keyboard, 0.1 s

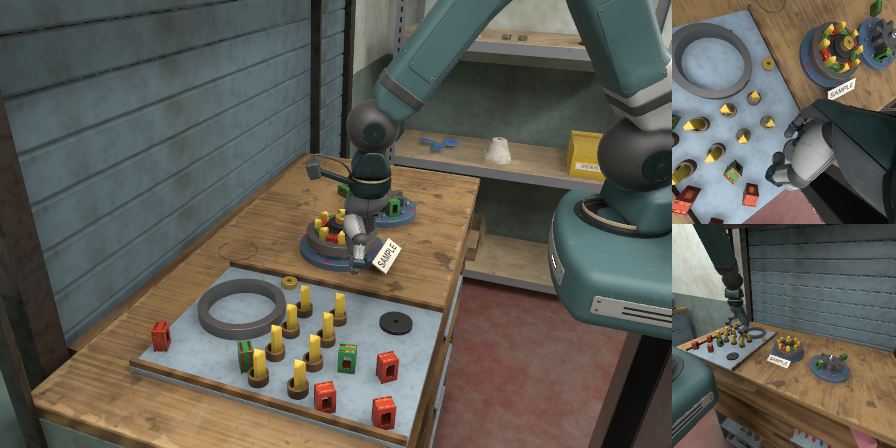R 45 458 711, 1 80 -60, -1 60 80, 16, tips 17 25 106, 17 69 107, 6 43 74. Base. Camera 571, 1 46 89, 100 -3 0

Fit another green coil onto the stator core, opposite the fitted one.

> a2 f2 s25 e2
